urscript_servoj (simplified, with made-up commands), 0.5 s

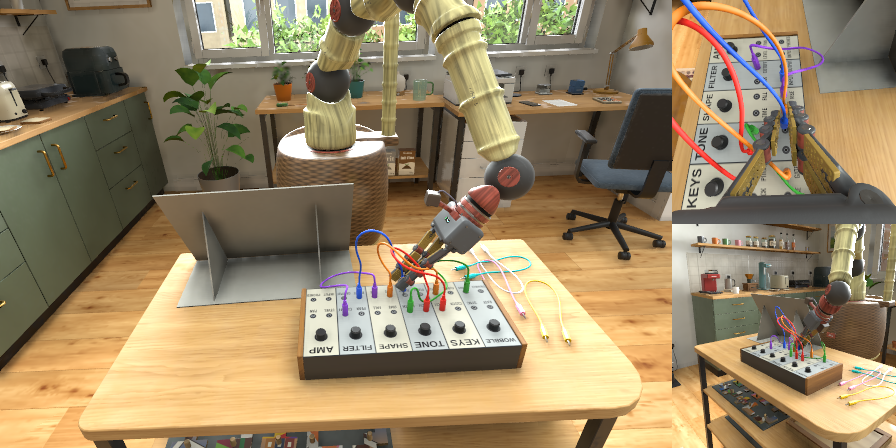R joints -29 38 30 76 -39 63 -34, 585 134 103, 0 -64 -77, -100 0 0, 11. Torso joints 246. Base. Camera 1210 -8 576, -88 1 -48, 3 100 -4
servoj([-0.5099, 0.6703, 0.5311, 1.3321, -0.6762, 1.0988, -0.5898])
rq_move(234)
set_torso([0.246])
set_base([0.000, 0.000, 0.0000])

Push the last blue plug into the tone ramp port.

servoj([-0.4505, 0.5782, 0.5462, 1.4084, -0.5638, 0.9205, -0.7016])
rq_move(241)
